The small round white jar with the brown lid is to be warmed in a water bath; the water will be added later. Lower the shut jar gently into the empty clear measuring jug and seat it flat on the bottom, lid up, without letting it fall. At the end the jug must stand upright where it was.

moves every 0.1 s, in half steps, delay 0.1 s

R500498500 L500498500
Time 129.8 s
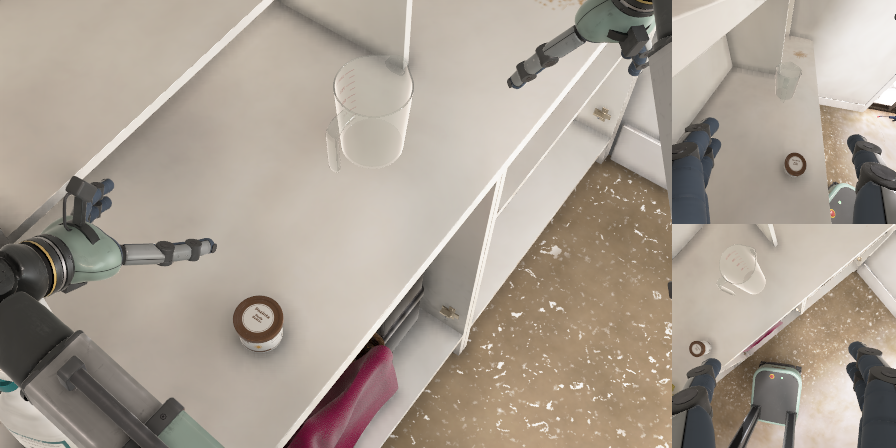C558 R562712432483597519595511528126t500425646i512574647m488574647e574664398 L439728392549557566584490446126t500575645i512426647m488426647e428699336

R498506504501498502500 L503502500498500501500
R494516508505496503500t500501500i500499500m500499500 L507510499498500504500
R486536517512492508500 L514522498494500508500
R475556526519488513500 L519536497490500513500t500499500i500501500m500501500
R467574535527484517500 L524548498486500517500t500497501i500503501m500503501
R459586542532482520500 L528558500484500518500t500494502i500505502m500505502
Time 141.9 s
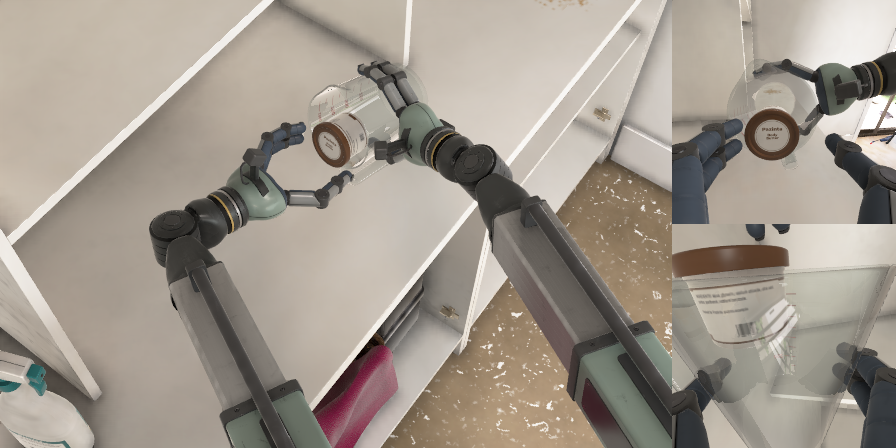C558 R505777471445536575496409541106t500437645i512561646m488558647e546750402 L484773445575522562564498423085t500551645i512450647m488449647e449752385

L501494494494504505500
hold
hold
hold
hold
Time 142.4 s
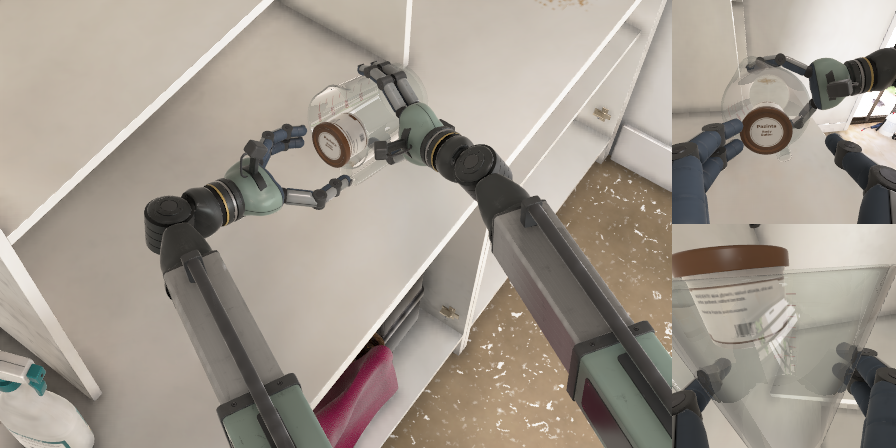C558 R505777471445536575496409541106t500437645i512561646m488558647e546750402 L484772444576527559562497422084t500552645i512450647m488450647e449750386

Lt500499501
Lt500486504i500505503m500505503
Lt500462506i500516507m500517507
Lt500440500i500529508m500529508
Lt500429484i500531506m500531506
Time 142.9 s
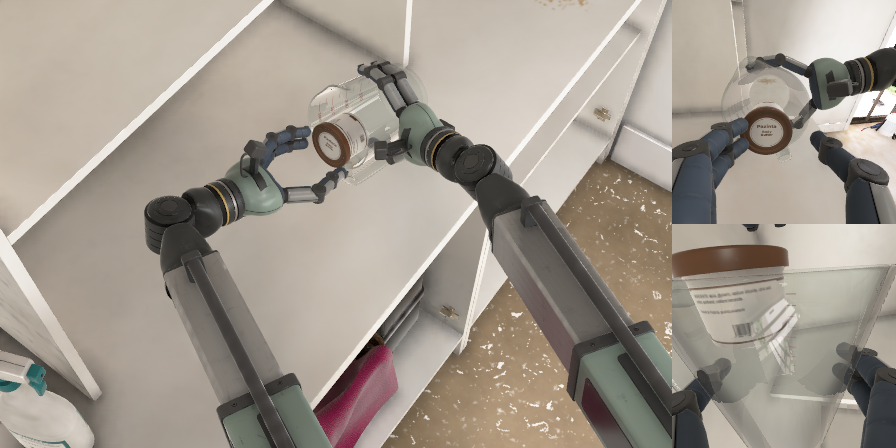C558 R505777471445536575496409541106t500437645i512561646m488558647e546750402 L484772444576527559562497422037t500517652i512463654m488463653e449750386

Lt500443477i500523502m500523502
Lt500467482i500513500m500513500
Lt500484490i500508500m500509500
Lt500487491m500509500
Lt500489492i500509500m500509500
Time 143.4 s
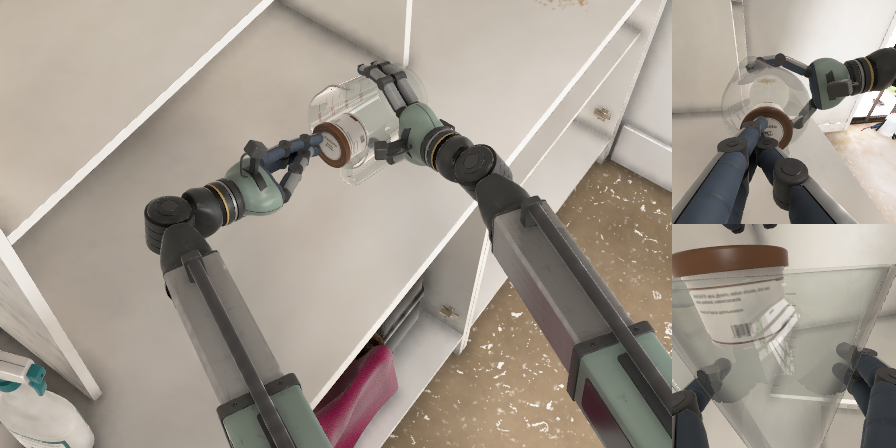C558 R505777471445536575496409541106t500437645i512561646m488558646e546750402 L484772444576527559562497422000t500477642i512473658m488473658e449750386

L507498505i500508500m500508500
L512500511t500488491i500505500m500510499
L518500516t500487490i500513499m500513499
L521500519t500486489m500514498
L524502522t500485488
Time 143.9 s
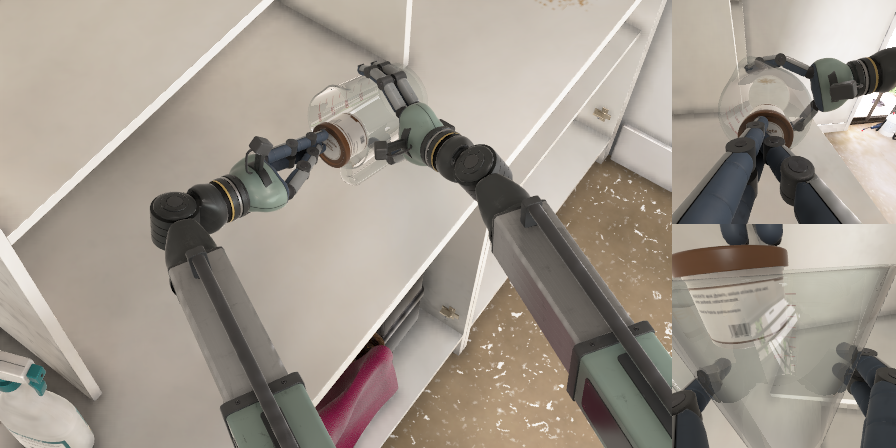C558 R505777471445536575496409541106t500437645i512561646m488558646e546750402 L487773446576527559562497422000t500480644i512476658m488476658e451751388

L527504527t500485487i500512499m500511499
L536508530m500507499
L539512535
L542514538t500480483i500512499m500508499
L543516539t500482484m500507499
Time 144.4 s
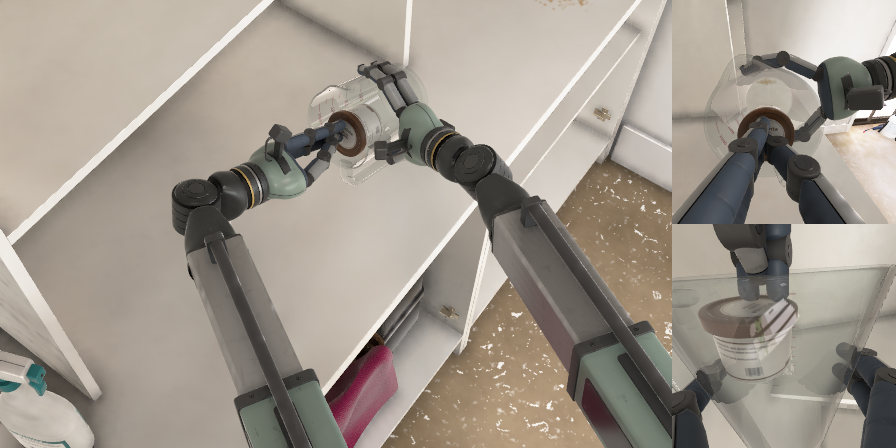C558 R505777471445536575496409541106t500436645i512561646m488558646e546750402 L494775453576527559562497422000t500480643i512477658m488477658e456753394

L543516539t500484485
L542514538t500482482i500510499m500507500
L535512533t500485486m500506500
L530510527t500485486i500510499
L522508521t500484485m500508499
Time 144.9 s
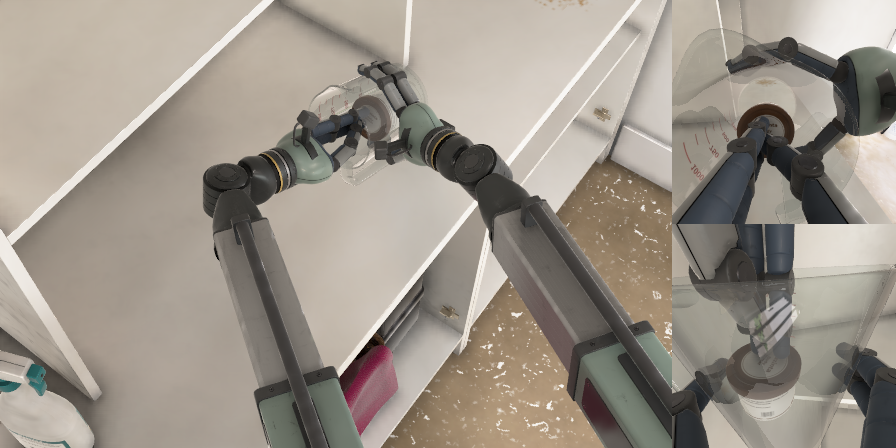C558 R505777471445536575496409541106t500436645i512561646m488558646e546750402 L502779461576527559562497422000t500480642i512476658m488475658e463756402

L516504513i500510499m500510499
Lt500483483m500510499
Lt500483484
L494494489t500483484
L482490478t500483483
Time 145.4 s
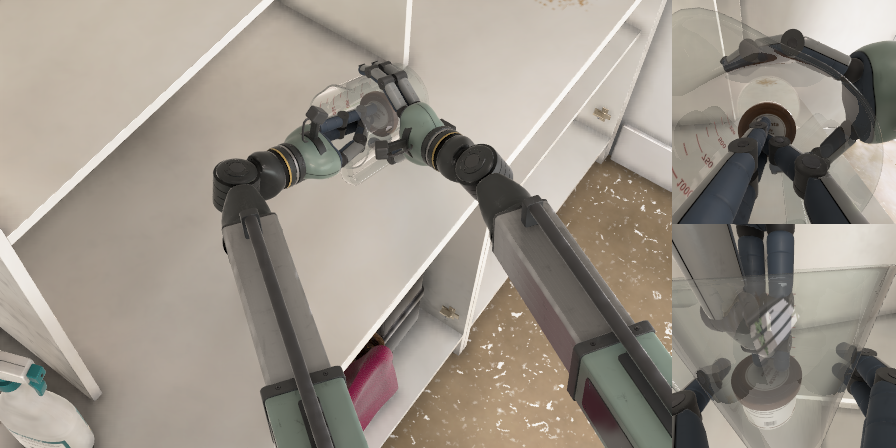C558 R505778471445536575496409541106t500436645i512561646m488558647e547750402 L503779463576527560563497422000t500481642i512477658m488477658e464756403

L462480461t500484483m500508499
L445474447
L433468436t500483482i500508499
L431466433t500483483
R502496499498500504500 L427468441t500484483
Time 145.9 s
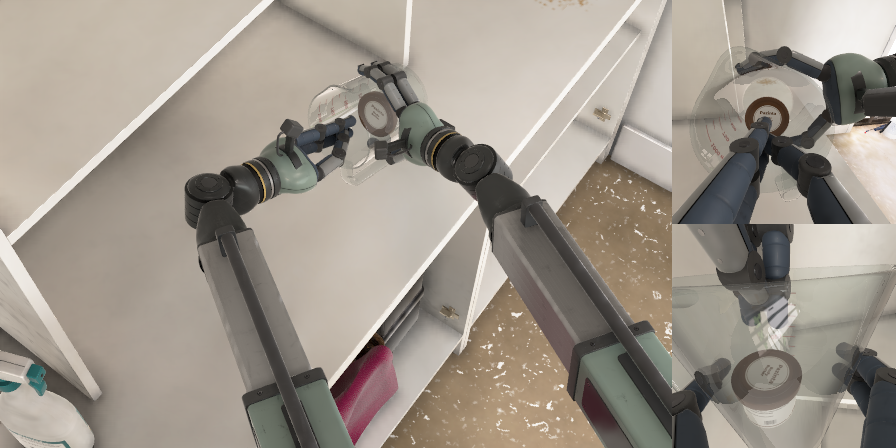C558 R505777471445536575497409541106t500436645i512561646m488558647e547750402 L492774452576527560563497422000t500483641i512479658m488479658e455752393

R501496502495500509500 L423470452t500484484
R503498503488502517500 L419474466
R502498506484504524500 L418476477
R504500507477508529500 L430480485
R502502509476508533500 L447484489t500483485
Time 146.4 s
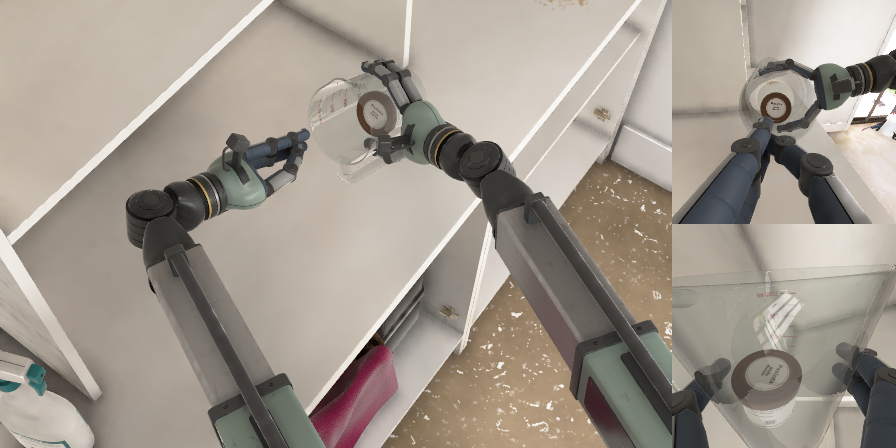C558 R505778472442535573509413549106t500436645i512561646m488558647e548751404 L476769444576527560562497422000t500484641i512480657m488480657e441748386

R502506509473508536500 L471490493
R502508509473508536500
R502510509473508536500 Lt500481482
R502512509473508536500
R502514509474508537500 Lt500482483
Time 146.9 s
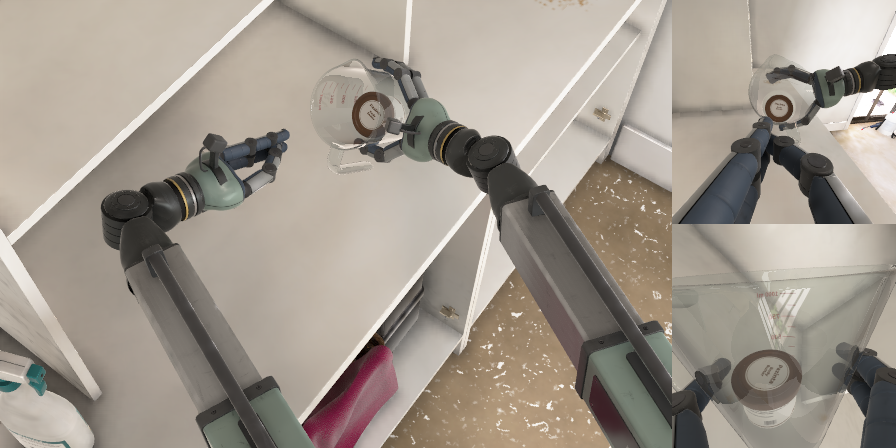C558 R505780474437534570534431564106t500436645i512561646m488558646e550754408 L472768444576527559562497422000t500484641i512480657m488480657e438747386

R502516509475508536500
R502518509474508535500 Lt500483484
R501518507473508536500
R502518509473508536500
R502518509473508536500 Lt500482484
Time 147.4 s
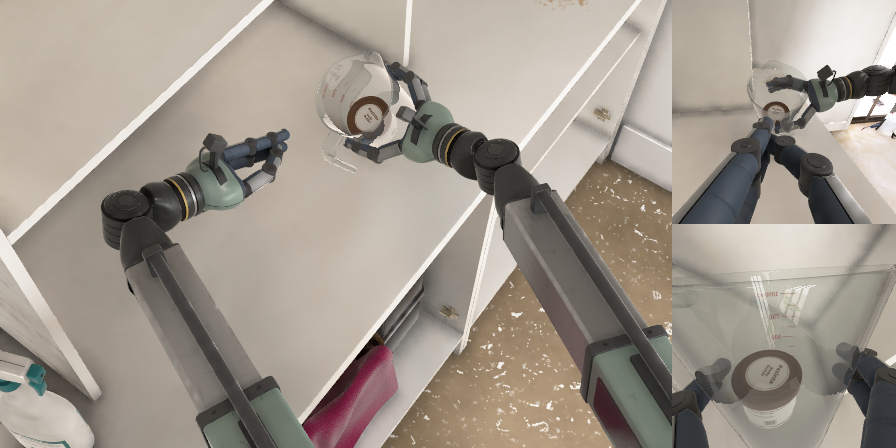C558 R505784476433530568554457572106t500437645i512561646m488558646e552759412 L472768444576527559562497422000t500484641i512480657m488480657e438747386

R502518509473508536500 Lt500479481
R502520509473508536500 Lt500482484
R501520507474508535500 Lt500482483
R501518507476506533500 Lt500480481
R502518506479506528500 Lt500482484
